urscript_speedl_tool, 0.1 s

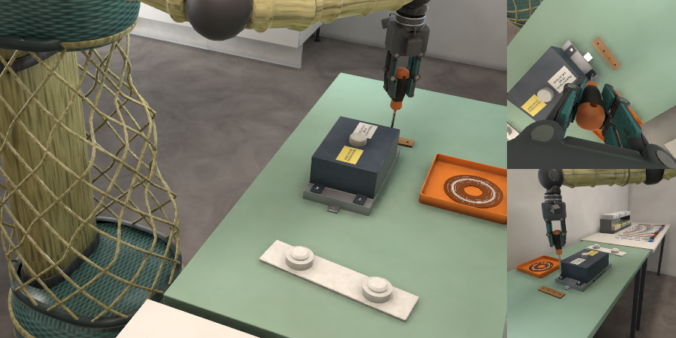R 351 690 1431, 0 100 0, 99 0 16, 30. Camera 1701, 2 54 84, 100 -3 0

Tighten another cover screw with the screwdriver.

speedl(in_tool([0.002, 0.009, 0.000, 0.01, 0.00, -1.88]), a=5)
rq_move(207)
